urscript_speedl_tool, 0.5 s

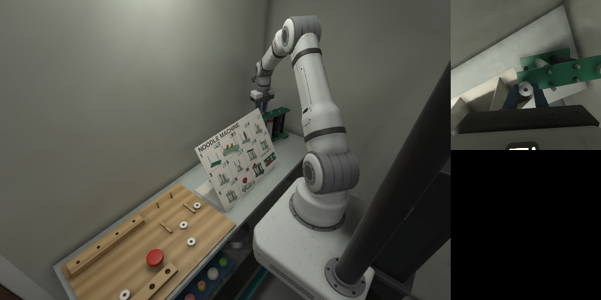R 167 580 1055, 0 100 0, 89 0 45, 29. Base. Camera 793, -2 61 79, 100 3 0

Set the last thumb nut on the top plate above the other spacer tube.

speedl(in_tool([0.000, 0.000, 0.024, 0.00, 0.00, 0.00]), a=5)
rq_move(254)
set_base([0.000, 0.000, 0.000])
